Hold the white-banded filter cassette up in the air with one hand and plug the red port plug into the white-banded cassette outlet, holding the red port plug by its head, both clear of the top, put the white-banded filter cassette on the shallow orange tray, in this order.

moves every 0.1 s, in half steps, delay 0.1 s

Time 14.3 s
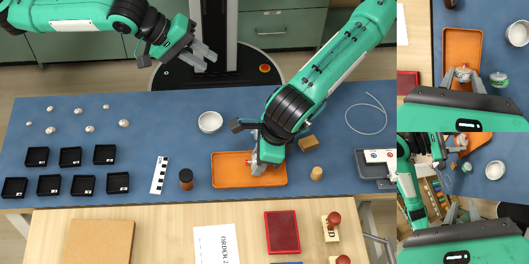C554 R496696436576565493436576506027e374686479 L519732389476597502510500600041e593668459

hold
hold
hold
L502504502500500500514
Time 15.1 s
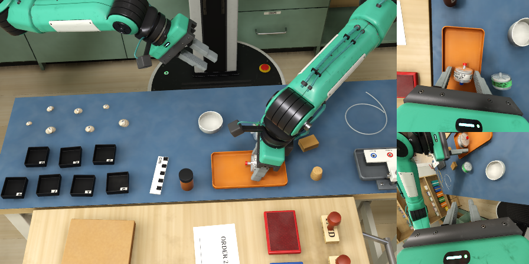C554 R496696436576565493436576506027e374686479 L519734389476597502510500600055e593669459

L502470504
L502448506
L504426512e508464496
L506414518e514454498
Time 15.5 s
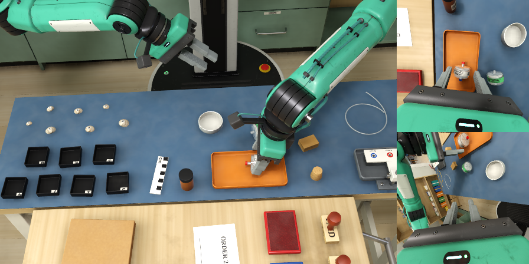C554 R496696436576565493436576506027e374686479 L519726390476597502510500599055e594667459

L507412526
L507428530
L507450526
L504472518
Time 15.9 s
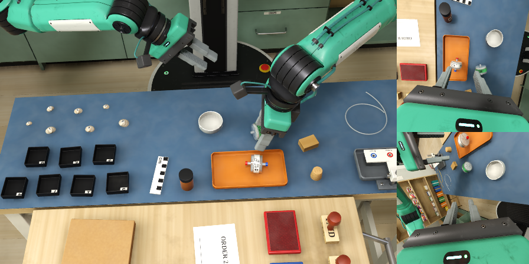C554 R496696436576564493436576506027e374686479 L521710395476597502510500600055e600658460

L502488510
hold
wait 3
L502498502
L504498502
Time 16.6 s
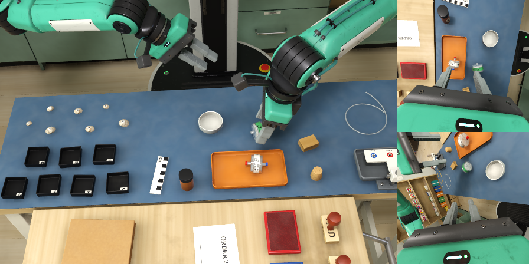C554 R496696436576565493436576506027e374686479 L521707396476597502510500600055e601656461

hold
hold
hold
hold
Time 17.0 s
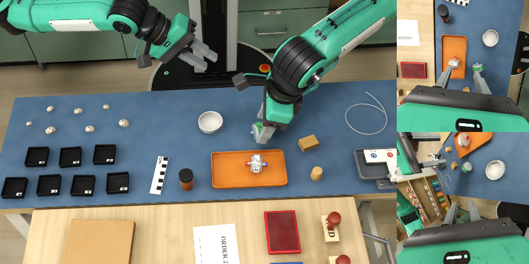C554 R496696436576565493436576506027e374686479 L522707396476597502510500600055e602656461

hold
hold
hold
hold
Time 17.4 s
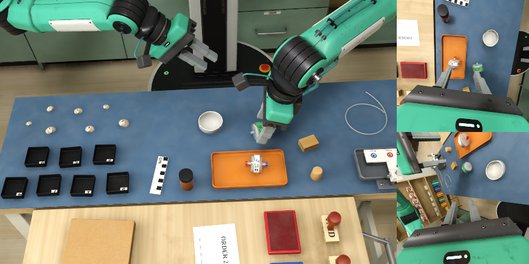C554 R496696436576565493436576506027e374686479 L521708396476597502510500600055e602656461

hold
hold
hold
hold
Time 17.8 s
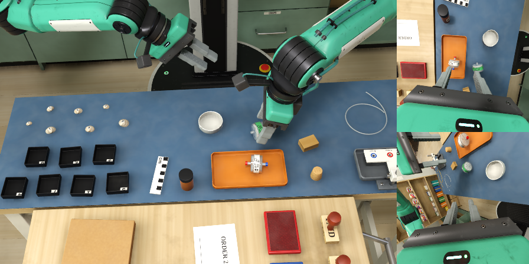C554 R496696436576565493436576506027e374686479 L521708396476597502510500600055e602656461

done
